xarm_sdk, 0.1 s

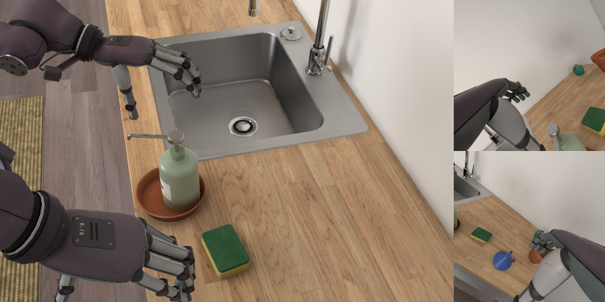R 515 -189 323, 0 0 -100, 100 0 0, 114, tips 15 -24 137, 21 109 141, 4 109 141, -13 110 136, -28 111 118. L 617 201 259, 44 -20 -88, -84 25 -48, 114, tips 15 25 137, 21 -109 140, 4 -109 140, -13 -110 136, -28 -111 118. Camera 565 -496 837, 17 68 -71, 97 -24 0
right.set_servo_cartesian([515.1, -188.8, 322.6, -180.0, -0.1, 89.9])
right.set_gripper_position(850)
right.move_thumb(15.1, -24.4, 137.4)
right.move_index(21.1, 109.2, 140.6)
right.move_middle(3.9, 109.5, 140.5)
right.move_ring(-12.6, 110.0, 135.9)
right.move_little(-28.1, 111.1, 118.2)
left.set_servo_cartesian([616.9, 200.6, 258.6, -151.5, -3.1, -108.4])
left.set_gripper_position(850)
left.move_thumb(15.0, 24.6, 137.3)
left.move_index(21.3, -109.0, 140.3)
left.move_middle(3.5, -109.4, 140.5)
left.move_ring(-12.7, -109.8, 135.7)
left.move_little(-28.3, -111.1, 118.1)

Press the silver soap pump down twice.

right.set_servo_cartesian([515.2, -188.4, 322.7, -180.0, -0.1, 90.0])
left.set_servo_cartesian([618.5, 185.4, 257.3, -150.7, -0.1, -109.0])
left.move_thumb(15.0, 24.7, 137.7)
left.move_middle(3.6, -109.6, 140.5)
left.move_ring(-12.6, -110.0, 135.7)
left.move_little(-28.2, -111.1, 118.2)
